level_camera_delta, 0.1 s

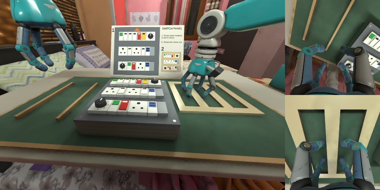R 203 187 353, 0 100 1, -66 -1 75, 57, tips 0 -35 123, 35 0 123, 0 35 123, -35 0 123. L -214 58 266, -2 100 -1, 34 1 94, 55, tips 0 34 123, 34 0 123, 0 -34 123, -34 0 123. Camera 210, 0 50 87, 100 0 0

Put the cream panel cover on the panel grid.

R500503500500500500491t500504500i495500500m500495500r504500500 L500500500500500500501t500500500i501500500m500500500r499500501
